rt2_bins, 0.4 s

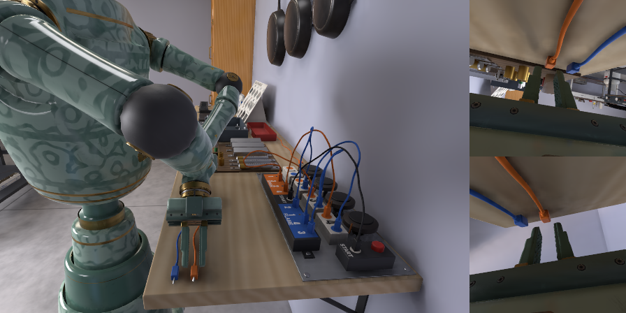R 350 -241 854, 16 -77 -62, 98 21 -1, 21. L 259 186 851, -17 77 -62, -98 -22 -1, 21. Base. Camera 463 -630 1214, -10 93 -34, 99 11 3

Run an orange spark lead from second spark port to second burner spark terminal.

0 129 129 118 128 128 128 207 129 127 118 127 129 127 207 128 128 128
